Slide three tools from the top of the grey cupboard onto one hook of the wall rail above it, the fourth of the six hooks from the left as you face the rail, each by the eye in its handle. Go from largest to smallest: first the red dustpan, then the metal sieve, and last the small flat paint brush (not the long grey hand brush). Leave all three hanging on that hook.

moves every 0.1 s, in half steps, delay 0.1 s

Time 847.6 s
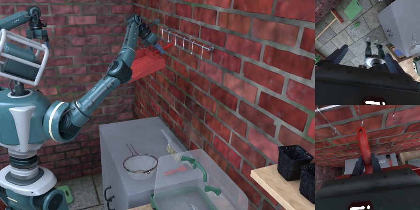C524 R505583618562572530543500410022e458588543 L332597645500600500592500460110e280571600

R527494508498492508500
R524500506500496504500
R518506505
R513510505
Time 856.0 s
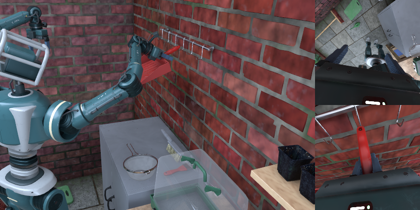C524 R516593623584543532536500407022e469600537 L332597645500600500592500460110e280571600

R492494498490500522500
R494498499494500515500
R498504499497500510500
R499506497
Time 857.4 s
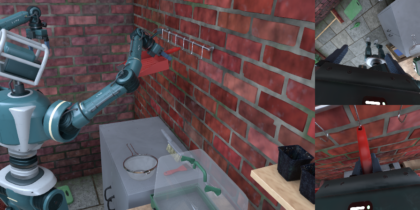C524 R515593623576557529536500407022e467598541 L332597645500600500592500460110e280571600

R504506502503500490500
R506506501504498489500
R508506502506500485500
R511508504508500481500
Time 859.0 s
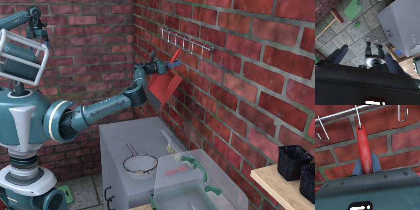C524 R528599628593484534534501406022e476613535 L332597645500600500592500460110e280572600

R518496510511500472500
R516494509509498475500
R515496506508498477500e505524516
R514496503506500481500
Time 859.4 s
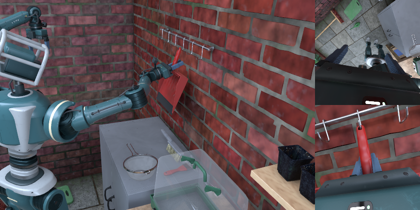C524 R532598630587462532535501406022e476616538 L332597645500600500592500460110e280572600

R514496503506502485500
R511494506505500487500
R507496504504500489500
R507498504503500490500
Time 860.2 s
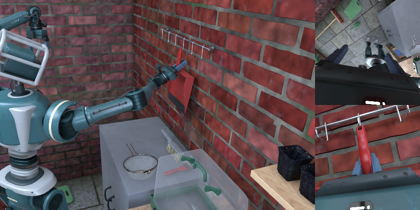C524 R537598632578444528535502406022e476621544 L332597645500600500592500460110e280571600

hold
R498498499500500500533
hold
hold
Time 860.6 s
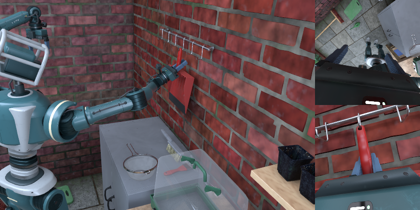C524 R537597632578444528535502406028e476621544 L332597645500600500592500460110e280571600

hold
hold
hold
R489504496
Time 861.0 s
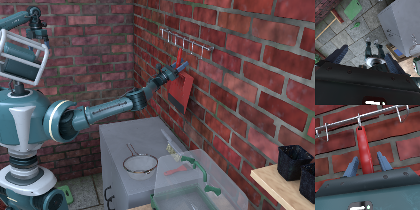C524 R537597632578444528535502406055e476621544 L332597645500600500592500460110e280571600

R470512488
R451520482
R436528476
R425532470500502500500
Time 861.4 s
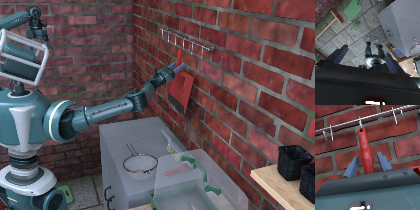C524 R531600629578444528535501406055e477622540 L332597645500600500592500460110e280571600

R420536468500504504500
R428538470496508511500
R443538471493516521500e498494504
R455540473491522529500e494488515
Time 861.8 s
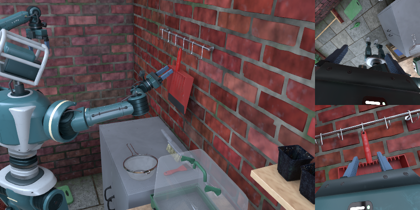C524 R514608623581447527532502405055e479623535 L332597645500600500592500460110e280571600

R462538477492522532500
R469538478494522531500
R472538480494522531500
R475536479495520529500
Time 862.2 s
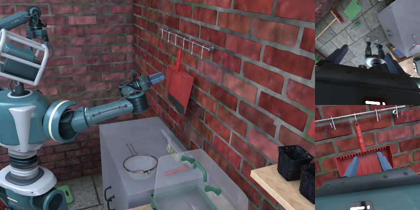C524 R506616618594468515517501401055e478622539 L332597645500600500592500460110e280572600

R476534485497516526500e487476525
R477532488498514524500e467422527
R477532483500518525500e451398530
R477534476500522530500e451416528
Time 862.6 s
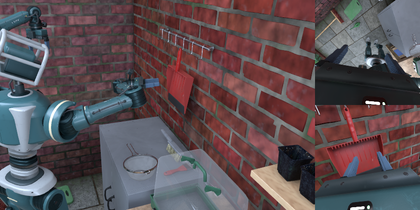C524 R501624614599488504504501400055e474614544 L332597645500600500592500460110e280571600

R475542475502524533500e460444524
R475546475502522533500e469464519
R473546478502522533500e477478517
R472544480505522532500e485488515
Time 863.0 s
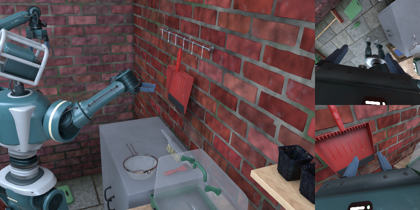C524 R495632609599510488488501401055e465600550 L332597645500600500592500460110e280572600

R472546480507522533500e492496510
R472548480507522533500e499502506
R474548481508520532500e503508504
R474546481509520530500e508512502
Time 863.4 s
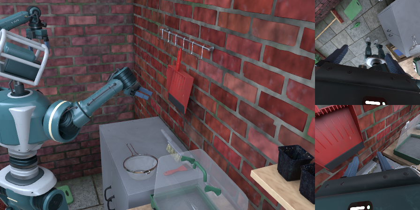C524 R489642605590534474472501404055e463599552 L332597645500600500592500460110e280572600

R473548483511522529500e513516498
R473548483513522530500
R475548484513522530500
R476546485514522528500
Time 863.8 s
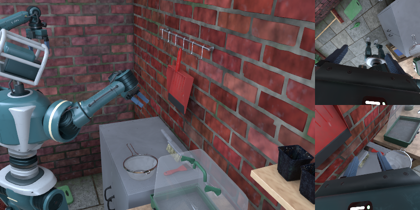C524 R483652601575556464457501410055e465602552 L332597645500600500592500460110e280571600

R475546487515522527500
R475548487517520527500
R474548488520520527500
R476548489518522526500
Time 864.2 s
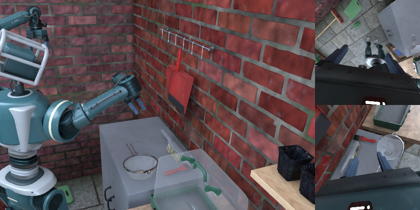C524 R478663598555574461443500418055e469608549 L332597645500600500592500460110e280571600

R477548492519522524500e518520476
R477548492522520523500e519522469
R479546493522520523500e520524463
R481546494522522521500e520528463
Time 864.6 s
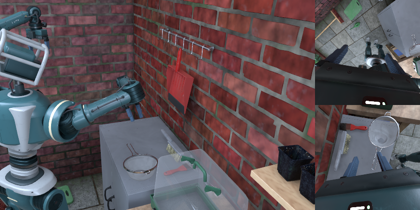C524 R472673596535587466431500428055e474613543 L332597645500600500592500460110e280571600

R480548496524522522500
R481548497525522521500
R483546498524522518500
R485546499524520518500
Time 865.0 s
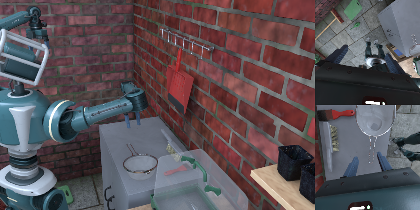C524 R468683595515597479420500440055e478620535 L332597645500600500592500460110e280571600

R487548500527520517500
R487550502528520515500
R489552503525518513500
R490554501519514511500
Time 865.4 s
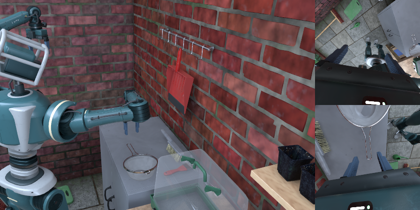C524 R465694595501600497411500454055e481627524 L332597645500600500592500460110e280571600

R493548501512510507500
R497536501
R500520500502502501500
hold
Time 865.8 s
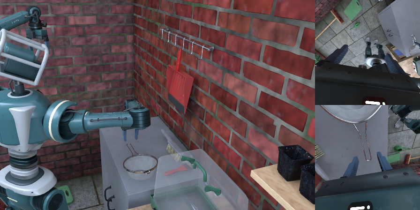C524 R464704596496600507408499461055e481632520 L332597645500600500592500460110e280571600

R500502500
hold
R500500500
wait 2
R502516501
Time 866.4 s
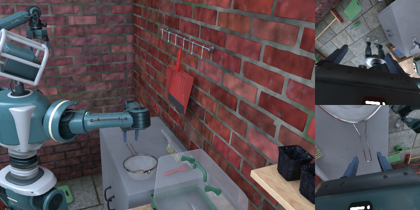C524 R464705596496600508408499461055e481632520 L332597645500600500592500460110e280571600

R503532504501502498500
R502546505501506498500
R500550504
R499548502502504501500
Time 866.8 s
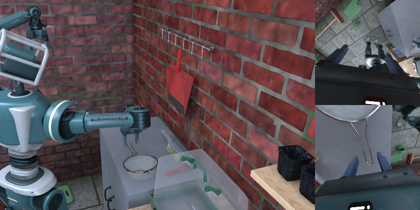C524 R464712597497600508407500463055e481634522 L332597645500600500592500460110e280571600

R501542503e500506513
R501534503
R499522502
R497512501
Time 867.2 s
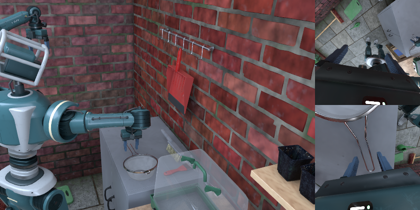C524 R464721597496600509407500464055e481635525 L332597645500600500592500460110e280572600

R500504500
hold
R500500500500500500460
R500500500500500500460
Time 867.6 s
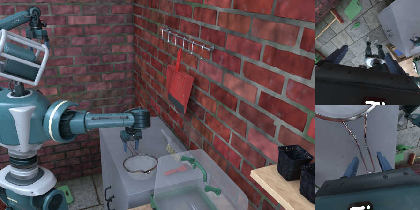C524 R464722597496600509407500464055e481636526 L332597645500600500592500460110e280572600

R500500500500500500460
R500500500500500500460
R500500500500500500466
hold
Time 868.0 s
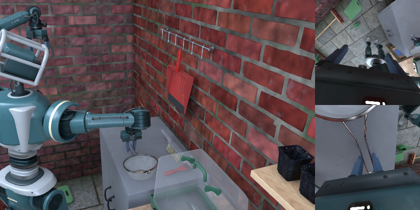C524 R464722597496600509407500464026e481636526 L332597645500600500592500460110e280572600

hold
hold
R500482500
R502462501
R502440501498502499500
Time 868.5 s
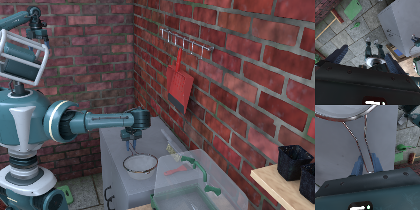C524 R464719597496600509407500464026e482636525 L332597645500600500592500460110e280572600

R503422504498506499500
R506406506500514500500
R510396508504520502500e497472480
R513396509508528502500
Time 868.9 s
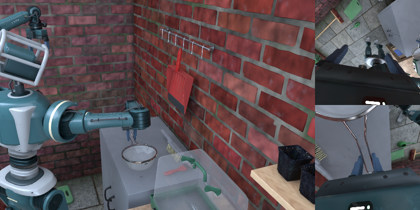C524 R465702598497599510404500472026e481632521 L332597645500600500592500460110e280572600

R514404512511534501500
R513414514513534500500
R515418515517534502500
R518420517518534501500
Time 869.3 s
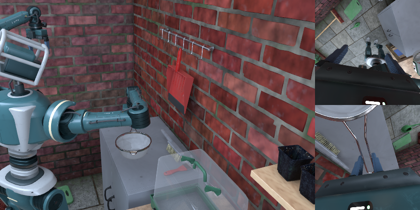C524 R468681601499598520400500496025e481628516 L332597645500600500592500460110e280571600

R521420516519532499500
R520422518518532496500
R523422517518532496500e496480495
R524422518518532496500e496476500
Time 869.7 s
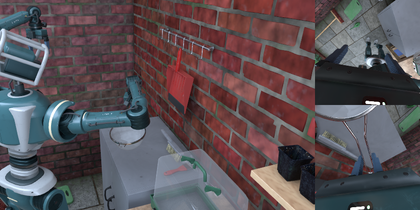C524 R472664604507594534402500521025e480627513 L332597645500600500592500460110e280571600

R527422517517532493500
R529422518517534493500
R529422518517534493500
R531422519516532491500
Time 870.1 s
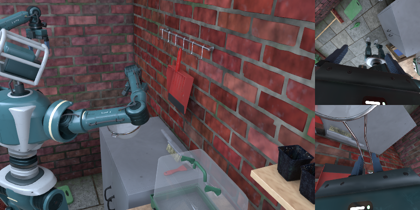C524 R478647608520588543410499545025e479622513 L332597645500600500592500460110e280571600

R533424518516532488500
R534424516514534487500e490462522
R534424516514534487500e488458523
R537424516514532487500e486460526
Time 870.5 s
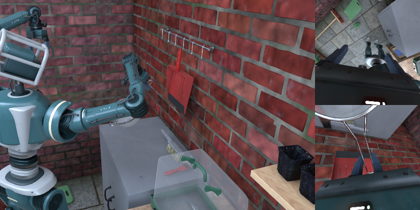C524 R486630612539580546424499565025e478616518 L332597645500600500592500460110e280571600

R537426516512532486500
R540426515512534486500
R540424515513534484500
R543418517511532483500
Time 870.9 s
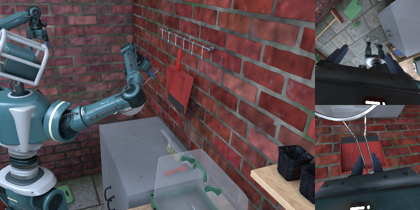C524 R494614615557571541443499582025e475608524 L332597645500600500592500460110e280572600

R547414519510530482500e470454543
R549412518507524483500e467454544
R549414518506518485500e467462544
R543428517503510490500e472472539
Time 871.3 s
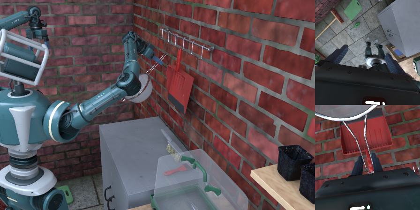C524 R504595619573560532460499592025e469598533 L332597645500600500592500460110e280571600

R535444515503504495500e476478532
R524462511
R515476506
R508488502
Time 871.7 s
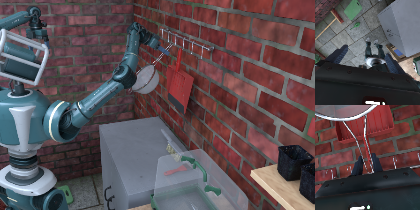C524 R511585622576557531463499593025e463593541 L332597645500600500592500460110e280571600

R502496501
hold
hold
hold
R510504503497500505500
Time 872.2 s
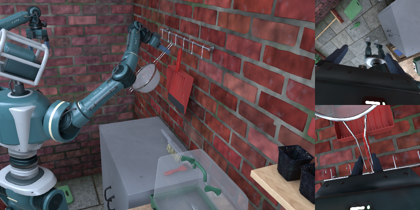C524 R512584622576557531463499593025e463593542 L332597645500600500592500460110e280571600

R521508507493498508500
R528512511493498508500
R530514512496500507500
R525512509
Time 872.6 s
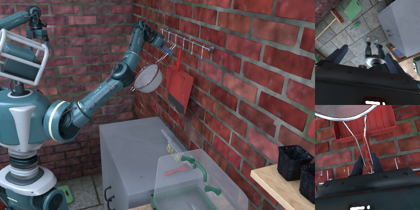C524 R516586624573562529463500593025e461593546 L332597645500600500592500460110e280571600

R519510508
R513510505
R510512503
R506512501501500498500
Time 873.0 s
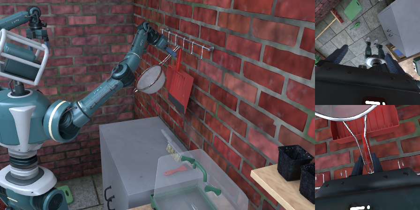C524 R520588625572563529463500593025e461594549 L332597645500600500592500460110e280571600

R504512502502500496500
R502510501501500494500
R503510499502500492500
R504510500504500489500
